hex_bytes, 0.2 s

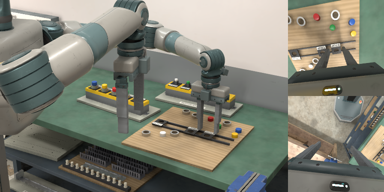R -34 509 1099, 0 100 0, 25 0 97, 128. L 230 773 1567, 0 100 0, 84 0 -54, 53. Base. Camera 820, 0 38 92, 100 0 0

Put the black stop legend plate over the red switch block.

8008008008008008000007EF7FF891800800800951800800800
